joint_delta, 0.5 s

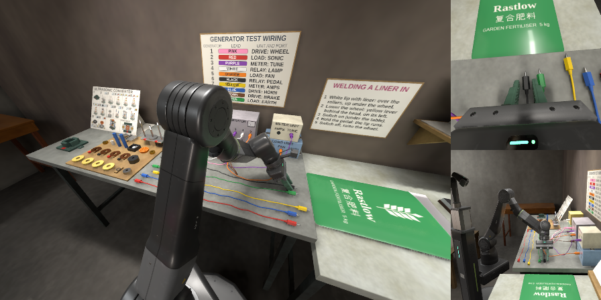R joints 74 35 91 -47 55 104, 39 -559 16, -53 -31 -79, -51 86 0, 26. Torso joints 240. Base. Head -42 34. Camera -105 -62 500, 61 -55 -57, -67 -74 0

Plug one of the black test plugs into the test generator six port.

R499500499501501499474 B500500500
